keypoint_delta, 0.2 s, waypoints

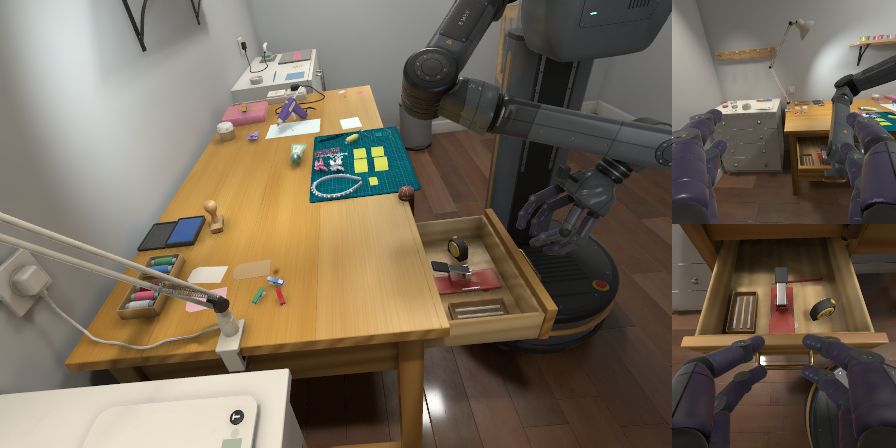R 387 559 648, -62 78 -1, -2 0 100, 46, tips 22 -33 176, 22 33 176, -22 33 176, -22 -33 176. L 676 182 447, -99 7 -8, -7 9 99, 151, tips 22 88 176, 22 -88 176, -22 -88 176, -22 88 176. Camera 1261, -8 58 81, 99 13 0

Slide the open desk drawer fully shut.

R548559499503502498504502507t500500500i500500500m500500500r500500500 L500500500
